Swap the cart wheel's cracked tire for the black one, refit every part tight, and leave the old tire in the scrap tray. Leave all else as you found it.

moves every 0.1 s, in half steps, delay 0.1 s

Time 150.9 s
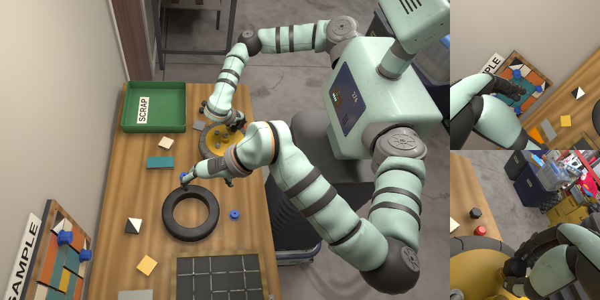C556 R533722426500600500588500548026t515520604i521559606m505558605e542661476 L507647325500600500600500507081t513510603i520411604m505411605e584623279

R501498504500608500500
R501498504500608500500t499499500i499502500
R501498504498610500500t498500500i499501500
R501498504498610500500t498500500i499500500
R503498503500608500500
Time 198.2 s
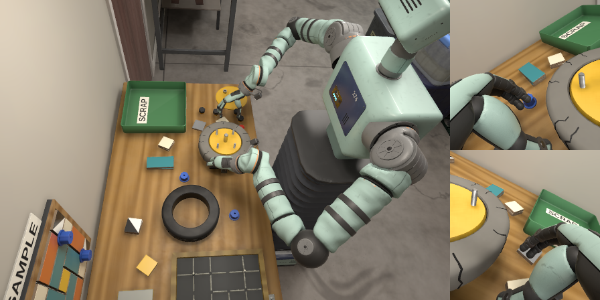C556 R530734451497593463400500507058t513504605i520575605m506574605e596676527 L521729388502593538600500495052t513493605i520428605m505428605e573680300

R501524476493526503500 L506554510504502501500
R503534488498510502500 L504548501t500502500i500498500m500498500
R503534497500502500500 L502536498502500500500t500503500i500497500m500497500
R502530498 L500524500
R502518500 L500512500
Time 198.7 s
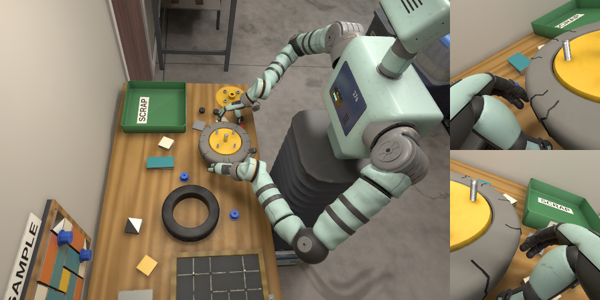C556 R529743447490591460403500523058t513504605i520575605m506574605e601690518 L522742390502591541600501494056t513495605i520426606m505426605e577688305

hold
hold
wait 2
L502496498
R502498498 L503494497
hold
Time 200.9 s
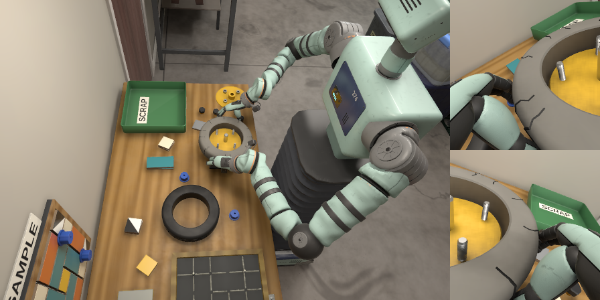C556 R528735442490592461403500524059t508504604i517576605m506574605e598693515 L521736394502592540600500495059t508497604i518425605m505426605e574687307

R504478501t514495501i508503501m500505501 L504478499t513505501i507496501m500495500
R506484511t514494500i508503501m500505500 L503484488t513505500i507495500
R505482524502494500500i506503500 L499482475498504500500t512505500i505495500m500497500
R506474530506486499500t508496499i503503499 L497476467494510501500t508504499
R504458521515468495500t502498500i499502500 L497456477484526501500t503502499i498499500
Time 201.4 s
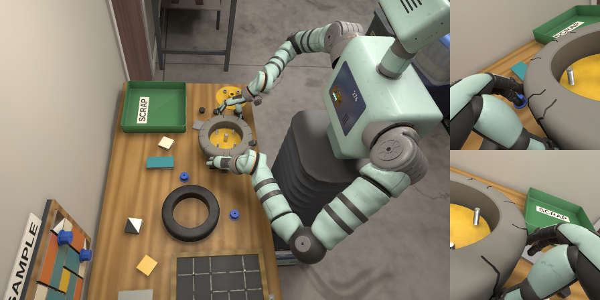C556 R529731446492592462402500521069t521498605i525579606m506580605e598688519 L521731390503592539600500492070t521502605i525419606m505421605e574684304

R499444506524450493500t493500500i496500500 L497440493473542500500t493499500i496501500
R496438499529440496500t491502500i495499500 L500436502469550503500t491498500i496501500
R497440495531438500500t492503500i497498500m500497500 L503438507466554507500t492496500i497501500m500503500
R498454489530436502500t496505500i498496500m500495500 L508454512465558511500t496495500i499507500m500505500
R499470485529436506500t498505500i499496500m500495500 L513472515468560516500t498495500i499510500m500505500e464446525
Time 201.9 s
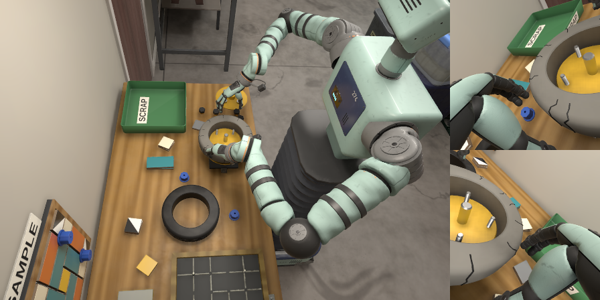C556 R529717448507599486404503471067t514499605i521579605m506578605e585668526 L520717388509599510587497452066t514500605i520420606m505422605e562664302

R499484484528436510500t499505500i500496500m500495500 L517486518469558520500t499495500i500503500m500505500
R498492481528436514500t500505500i500496500m500495500 L518494520471558522500t500495500i500503500m500505500
R496496481525436518500t500505500i500496500 L520500521474560525500t500498500i500499500m500501500
R496500481522436519500t500505500i500498500 L519502518478560528500t501487499i500507499m500506499
R496500481520436523500t501520498i499491499m500490498 L519502518482560529500t500498500i500501500m500501500
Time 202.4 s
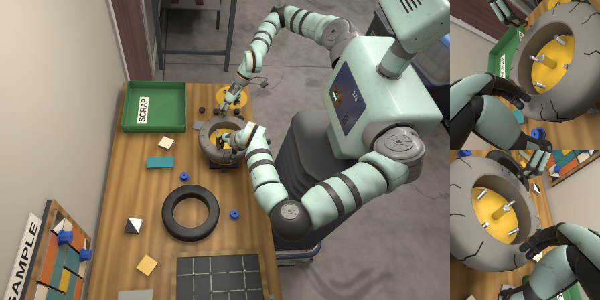C556 R527715444493599514438507422052t513507605i520572605m506571605e575662524 L524715393485597482549492413054t513494605i520427606m505428605e555655308

R498500483517436526500t500504500i500498500m500498500 L519500516485558532500t500491500i500504500m500505500
R499500484515436528500t500496500m500502500 L518500512490550528500t499504500i500499500m500499500
R499500485513436527500m500505501 L516500510493540521500
R499500487509444526500 L509500504496522511500t500505500
R498500489504456521500i500501500 L504498501499506504500
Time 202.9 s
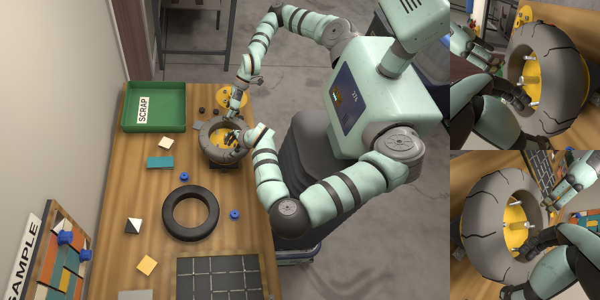C556 R525716440460590514491511401048t513509604i520570605m506570605e573660522 L527716397453587486507488401048t512491604i520430605m505430605e554655310

R501500494502474511500
R500498498 L502498498
hold
hold
R504508499 L502508498
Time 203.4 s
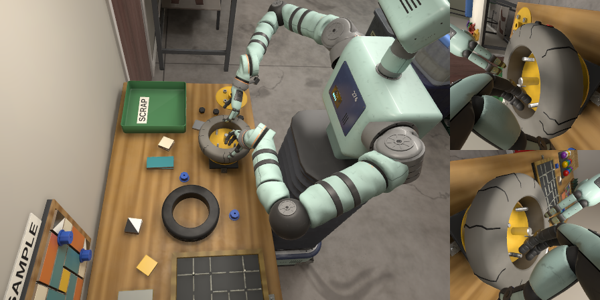C556 R524716439451587507507512401050t513508604i520571605m506570605e573659523 L527716397453587487506488401050t513492605i520430605m505430605e555655310

R504522501 L502522498
R502534500 L502534498
R502540498 L502538498
R502534498 L502534498
R502524498t500503500i500497500m500497500 L502526498t500497500i500503500m500503500
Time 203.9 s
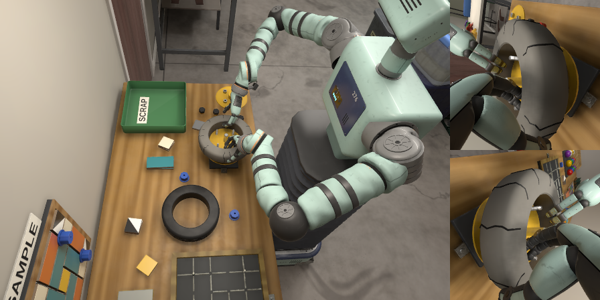C556 R524725439452587507506512401050t513508604i520571605m506570605e574664522 L527724397453587487506488401050t513492605i520430605m505430605e556660310

R504512499t500509500i500492500m500492500 L502514498t500491500i500508500m500508500
R502502498t500512500i500488500m500488500 L502502498500498500500t500488500i500512500m500512500
Rt500511500i500488500m500488500 L502496500500500500500t500489500i500512500m500512500
R502496500500502500500t500505500i500499500m500495500 L502498498500502500500i500501500m500501500
R502498500500500500500t501510498i499494499m499496498 Lt501490498i499505499m500504498
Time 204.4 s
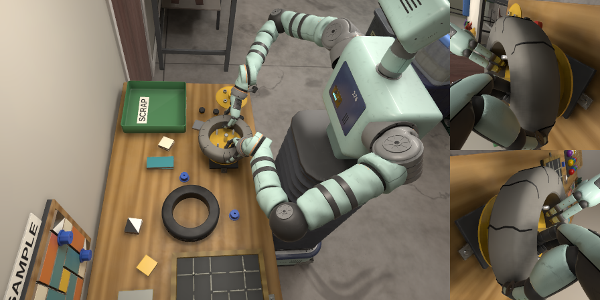C556 R524727439452587507506512401034t513516605i520563606m506562606e574666521 L527727397453587487506488401034t513484605i520437606m505438606e556663311

Rt502521494i499488497m499490496 L503498497500498500500t502479494i499510497m500509496
Rt503529490i498484496m499486494 Lt502472490i498516496m499515495
R502494500 L502496498t502474491
R502486498t502529490i499482496m500484495 L502486498t502472490i498518496m499516495
R502476498i499482495 L502476498
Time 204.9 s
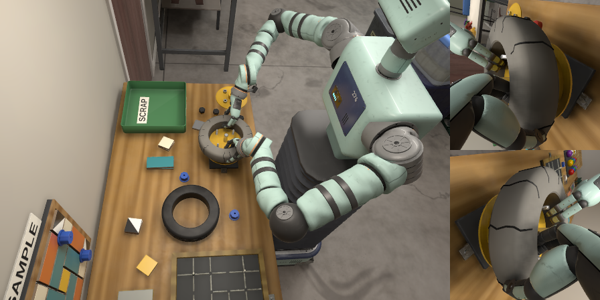C556 R524727439452587507506512401032t514518604i519563606m505562605e574666521 L527727397453587486507488401032t513481604i519437605m505437605e557663311

R502462498m499484494 L502462498
R506450499 L506450499500502502500
R506450499 L506450499
R502452498 L502450498
R498452500 L498452498e490458500
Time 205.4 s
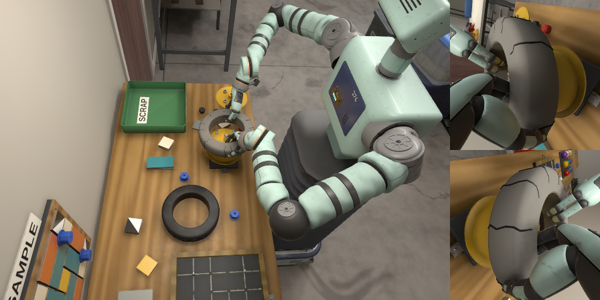C556 R525717439452587507506512401032t514517605i520562605m505561605e573660523 L527717397452587487506488401032t513482604i519437606m505437605e555657310

R489454502 L492456500500498500500
R471456504 L472458504
R451456508500498502500 L453456508500498500500
R436456513500496502500 L440456512500496500500
R427458515 L433458514
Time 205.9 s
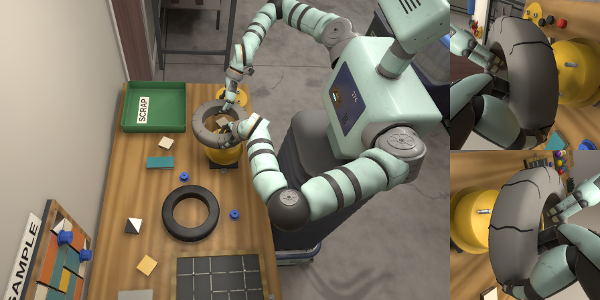C556 R516706441451587506508511401032t514517605i520562605m505561605e570652523 L519706399453587486508488401032t513482604i519437606m505438605e552646311

R423462514502498500500 L428460513500498502500
R423464514502496500500t501529490 L428464513500496502500
R421468514 L426470513
R423474514500498502500 L426474513500498500500
R430482513500498502500 L432482512502496500500
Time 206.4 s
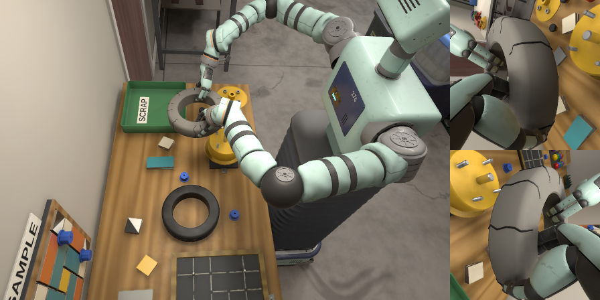C556 R493697445452587505511512401032t513517605i520562605m505561605e562648517 L498697403454587484510488401032t513482604i519437606m505438605e548639321

R440488512502498502500 L443490510t500472490
R462498506 L462498506500498502500
R483506502 L484504501
R496502499 L498504498
L505498497
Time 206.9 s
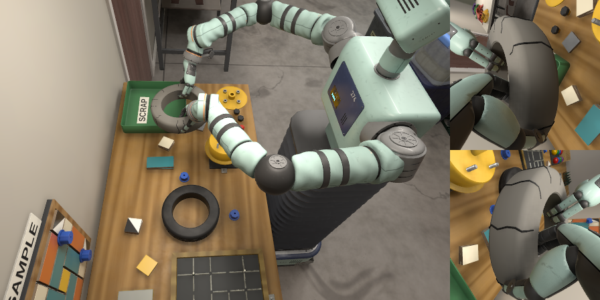C556 R481697448451587504512512401032t513517605i520562605m505561605e556651511 L486697406454588484512488401032t513482604i519437606m505438605e546640329

L505496497500500502500
R504496499500500500500
Rt500530490m500485495
hold
hold
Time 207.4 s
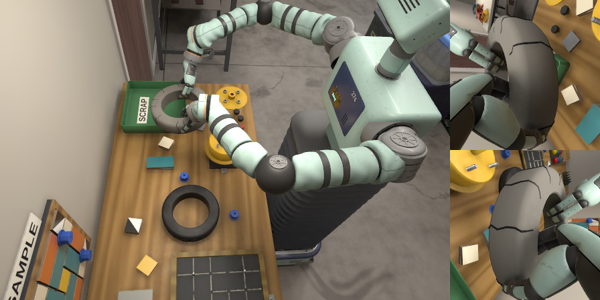C556 R481697448451587504512511401032t513517605i520562605m506561605e556651510 L486697406454587484513488402032t513482604i519437606m505438605e546640329

B501492500
B503479501
B505466501
B505454501
B506446501
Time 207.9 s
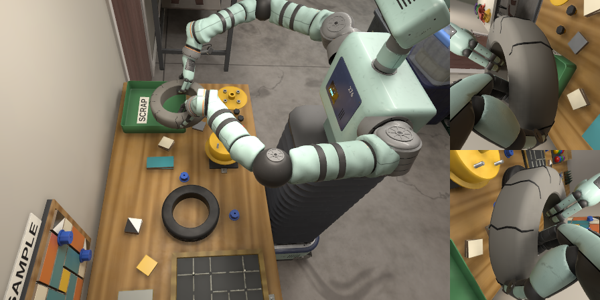C556 R479697456451587505512512401032t513517605i520562605m506561605e554651519 L484697414454587484513489401032t513482604i519437606m505438605e544641338

B507443501
B507444501
B506450502
B505459501
B503471501
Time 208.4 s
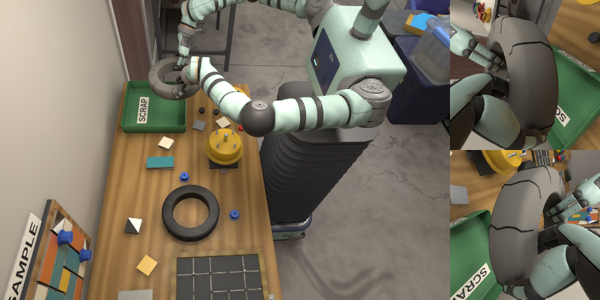C556 R472698488451587503513511401032t513517605i520562605m506561605e548651548 L477698446454587483513487402032t513482604i519437606m505438605e539640367

B501485500
hold
hold
hold
hold
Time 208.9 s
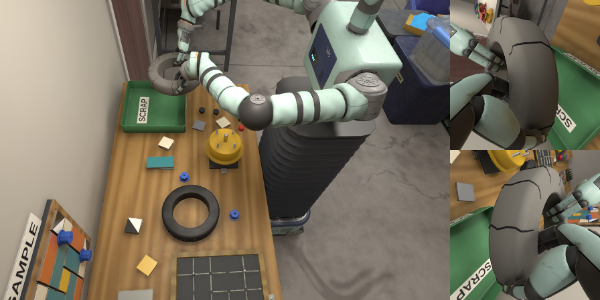C556 R472697491451587504513512401032t513517605i520562605m506561605e546651556 L477697449454587483513488402032t513482604i519437606m505438605e538640374

hold
hold
hold
hold
hold
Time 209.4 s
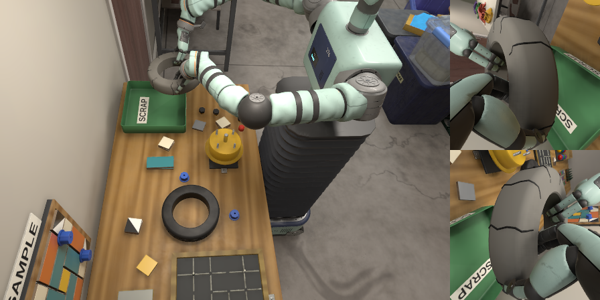C556 R471698493451587504512511401032t513517605i520562605m506561605e547651556 L477698451454587483513488402032t513482604i519437606m505438605e538640375

L505494495
R505498497500500500500 L504498499
R504510501e499528496 L504510501e500530502
R504526501e499550496 L504526501t500472490i500517495e498552498
R502538498e497560495 L502538498e497564497
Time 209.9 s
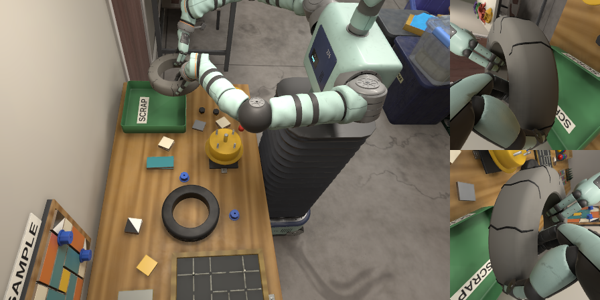C556 R472700492451587504512511401032t513517605i520562605m506561605e547653556 L477700451454587483513488402032t513482604i519437606m505438605e538643375

R503544497e497564495 L503544497500500500500e497566497
R503538497e497556497 L503540497e497558497
R502536498e494550499 L505536497i498516496e496552499
R504534499e494548499 L507534497e495550497
R504532499e494546499 L505534497e495550497
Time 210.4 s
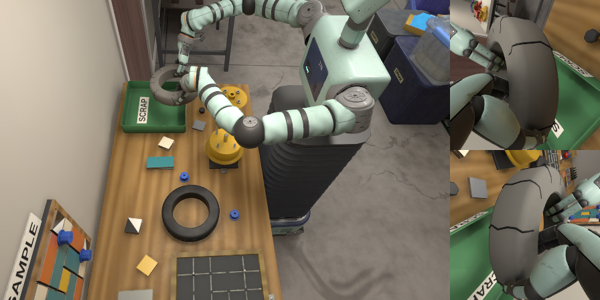C556 R471713492451587504512511401032t513517605i520562605m506561605e547669556 L477713450454587483514488402032t513482604i520438605m505438605e537660373

R504530499e492542498 L504530499e494546499
R502530498e492542498 L504528499e492544498
R502532498e492546500 L503532497e493546496
R504536499e494548501 L503536497e493550496
R504532499e494544501 L505532497e493548496
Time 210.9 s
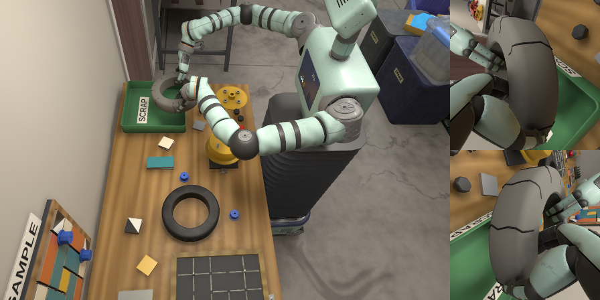C556 R471724492451587504512511401032t513517605i520562605m506561605e546682557 L477724450454587483514488402032t512482604i520438605m505438605e535673372

R504526499e492542500 L505528497e493546496
R504520499e491540502 L505522497e491542496
R504510499e491530502 L504510499e491532496
L504496499e496516499
R504492499 Le500504502
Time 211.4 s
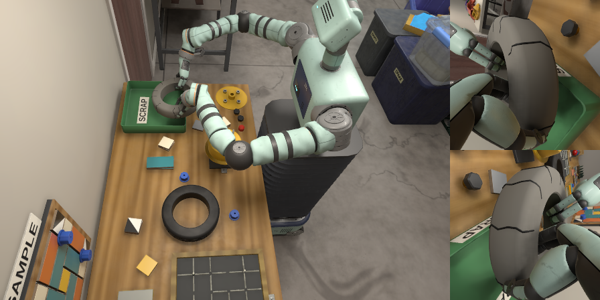C556 R472731492451587504512511401032t513517605i520562605m506561605e545693558 L477731451454587483514488402032t512482604i520438605m505438605e533685370

hold
hold
L503498497
R498500500 L498500498
R490500500502498500500 L492500500
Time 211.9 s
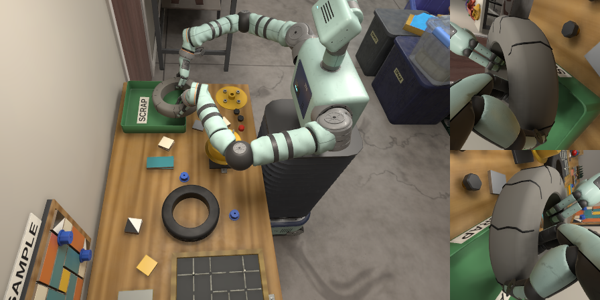C556 R472730492451587504512511401032t513517605i520562605m506561605e545693558 L477730451454587483514488402032t512482604i520438605m505438605e533685370

R477502503502496500500i499484496 L479502502
R459504508 L460506506
R440510512502498500500 L444510513
R427516515502496500500 L432514514500498502500
R425518517 L429518515500496502500
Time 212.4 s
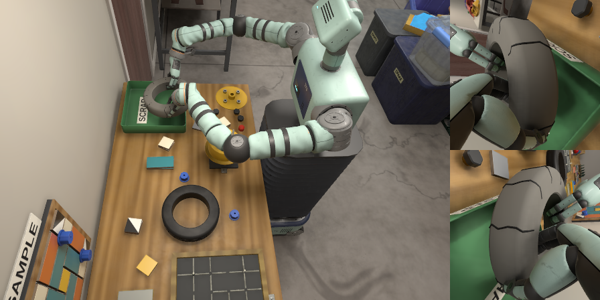C556 R460733495452587503515511402032t513517605i520562605m506561605e540694552 L466733453455587483514488402032t513482604i520438605m505438605e531687378

R433518514502498502500 L438518513
R451520510502496502500 L457520509500498502500
R476522505 L479524504
R494526501 L496526499
R502532498 L505532497
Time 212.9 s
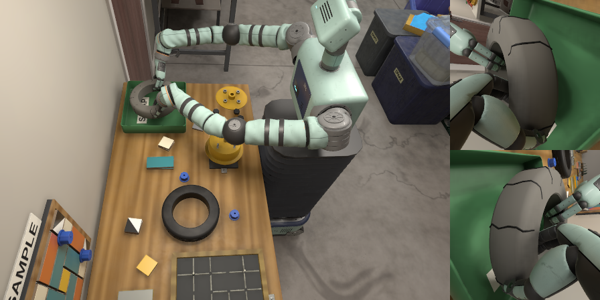C556 R445741498452587502517511402032t513517605i520563605m506561605e531696537 L452741456455587482516488402032t513482604i520438605m505438605e532689397

R505538497 L505538497
R504540499 L505540497
R504536499 L507536497
R504526499 L507526497
R506516499t499519495i499490498m499490497 L507516497t500482495i500510498m500510497
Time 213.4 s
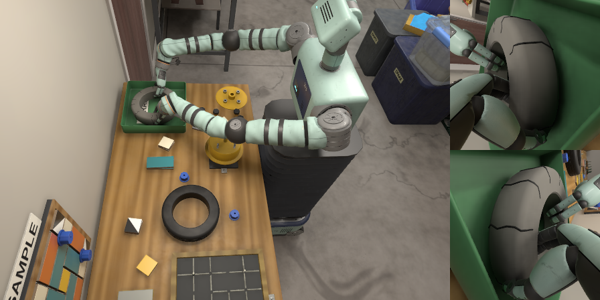C556 R445752498451587502517511402032t514517605i520563605m506561605e531701533 L452752456455587481516488402032t513482604i520438605m505438605e534695402

R506506499t500503500i500498500m500498500 L507504497500500500500t500497500i500502500m500502500
Rt501499500i500501500m500501500 Lt499500500i500499500m500499500
Rt501499500i500501500m500501500 L504496499500500500500t499500500i500498500m500498500
Rt500499500i500502500m500502500 Lt499501500i500498500m500497500
Rt500498500i500502500m500502500 Lt499501499i500497500m500497500
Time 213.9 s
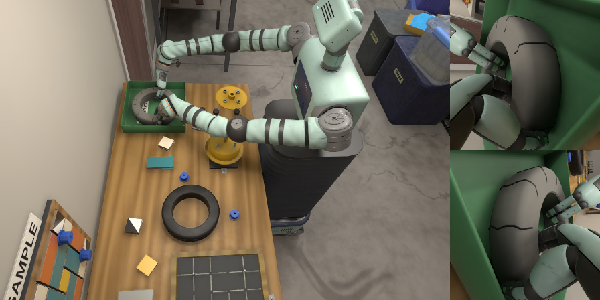C556 R445754498451587502517512402036t513515605i520565606m506563606e531702532 L452754456455587482517488402037t513485605i520436606m505436605e535696404

Rt500492500i500507500m500507500 L505496497t499508499i500493500m500493500
Ri500508500m500508500 Lt499509499
Ri500505500m499505500 Lt500506500i500497500
Ri500500499 Lt500502500
Rt499500500i500498500 Lt500499501
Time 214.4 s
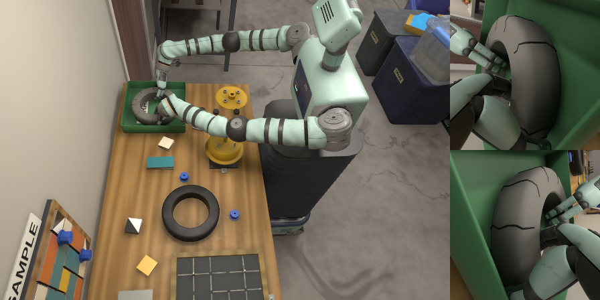C556 R445754498451587502517512402051t513508605i520571605m505571606e531702532 L452754456455587482517488402051t512493604i520429606m505429605e535696404

hold
Lt500499500
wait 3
R504486499 L507484495
R504474499 L509472496
R502456498 L509458498
R503446497 L507446495
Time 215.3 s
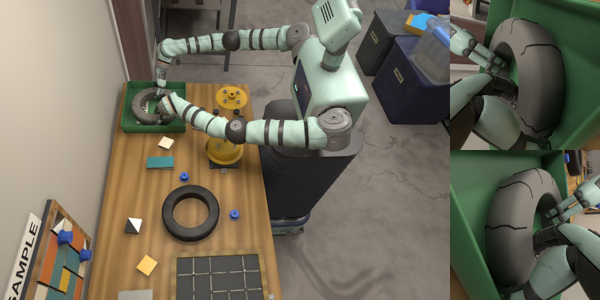C556 R445751498451587502517512402050t512508605i520571606m505571606e531701533 L452751456455587481517488402050t513492604i520429606m505429605e534695402

R508448493500502500500 L506448493500502500500
R511456488500504500500 L507456485500504500500e492478478
R521462468500506500500 L513462466500506500500e495482448
R534466446500510500500e508490522 L522466443500510500500
R545474432500512500500e506492520 L530474427502512500500
